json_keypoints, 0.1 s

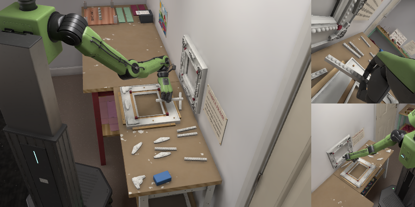R 358 -513 83, -13 6 -99, -84 -53 8, 3, tips 18 34 106, 18 59 108, 7 44 63, -10 43 56. Base. Camera -948 -747 1171, 75 17 -64, 25 -97 3
{"arm": {"points": [373.6, -520.3, 202.0, 367.2, -507.2, 82.4, 348.0, -519.4, 84.2], "thumb": [17.9, 33.9, 106.0], "index": [18.2, 59.0, 107.6], "middle": [6.5, 44.5, 62.9], "ring": [-9.9, 42.9, 55.6]}, "base": [0.0, 0.0, 0.000]}

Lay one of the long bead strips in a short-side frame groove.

{"arm": {"points": [371.5, -528.6, 197.5, 363.7, -515.3, 78.1, 346.8, -526.0, 79.7], "thumb": [18.5, 39.7, 103.3], "index": [19.2, 53.1, 104.6], "middle": [6.6, 44.6, 63.0], "ring": [-9.9, 42.5, 55.8]}, "base": [9.4, 0.6, 0.102]}
